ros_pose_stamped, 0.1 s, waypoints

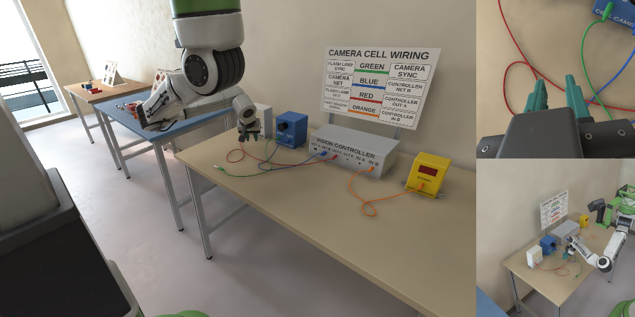R 693 264 109, 44 32 -84, 59 -81 0, 28. Base. Camera -10 -462 595, 55 66 -51, 73 -68 -8
pose: {position: {x: 0.6931, y: 0.2640, z: 0.1094}, orientation: {x: -0.911, y: -0.297, z: -0.272, w: 0.086}}
gripper: {position: 0.0280}
base: {forward: 0.0000, left: 0.0000, turn_left: 0.000}

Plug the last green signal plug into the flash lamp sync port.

pose: {position: {x: 0.6619, y: 0.2670, z: 0.1088}, orientation: {x: -0.887, y: -0.372, z: -0.251, w: 0.105}}
base: {forward: 0.0002, left: -0.0003, turn_left: 0.000}
